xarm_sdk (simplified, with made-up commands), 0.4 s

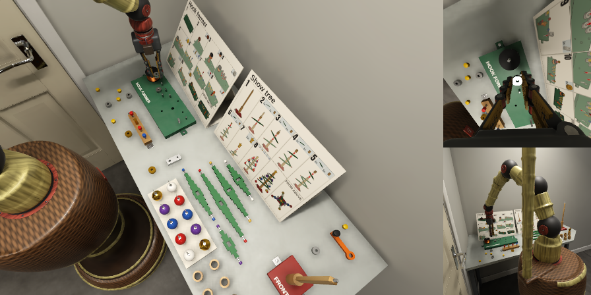R 605 166 102, -2 0 -100, 88 -47 -2, 21. Base. Camera 289 -555 877, 32 33 -89, 73 -68 1
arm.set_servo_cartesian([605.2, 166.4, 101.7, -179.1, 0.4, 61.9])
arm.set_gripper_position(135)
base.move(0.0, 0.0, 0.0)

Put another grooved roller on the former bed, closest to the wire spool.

arm.set_servo_cartesian([612.4, 157.7, 70.9, -179.6, 0.4, 56.9])
arm.set_gripper_position(2)
